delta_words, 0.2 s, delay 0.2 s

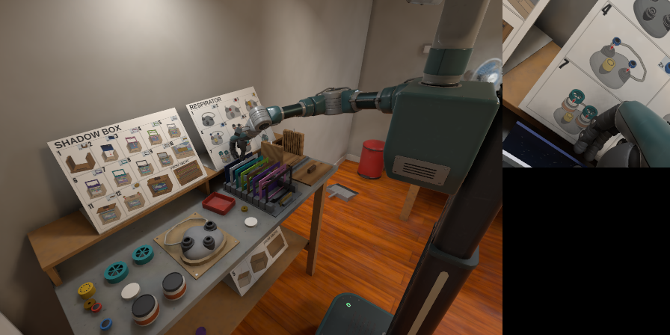R -74 475 928, -4 100 3, -75 -5 66, 12, tips 15 33 125, 24 60 125, 7 60 125, -10 40 66, -21 39 60. Base. Camera 1447, -2 50 87, 100 4 0

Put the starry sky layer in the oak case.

R down 8 near 1 tipaway 0 close 1t500500500i500500500m500500499r500500499l500500500
